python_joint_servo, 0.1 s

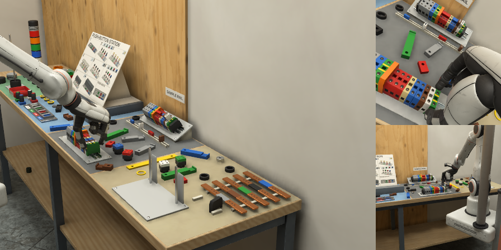R joints 30 -4 134 36 21 -47, 511 -174 836, 6 14 -99, 93 -37 0, 27, tips 21 34 177, 21 102 178, 9 64 89, -15 61 79, -31 60 72. Torso joints 379. Base. Camera -709 -1437 1532, 77 53 -34, 57 -82 0
arm.servo_j([0.529, -0.073, 2.342, 0.632, 0.363, -0.820])
arm.gripper.move(0.027)
arm.move_thumb(0.021, 0.034, 0.177)
arm.move_index(0.021, 0.102, 0.178)
arm.move_middle(0.009, 0.064, 0.089)
arm.move_ring(-0.015, 0.061, 0.079)
arm.move_little(-0.031, 0.060, 0.072)
torso.move(0.379)
base.move(0.000, 0.000, 0.000)

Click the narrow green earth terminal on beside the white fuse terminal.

arm.servo_j([0.528, -0.125, 2.304, 0.455, 0.447, -0.677])
arm.gripper.move(0.031)
arm.move_thumb(0.021, 0.030, 0.177)
arm.move_index(0.021, 0.105, 0.178)
arm.move_middle(0.009, 0.064, 0.091)
arm.move_ring(-0.015, 0.060, 0.080)
arm.move_little(-0.031, 0.059, 0.073)
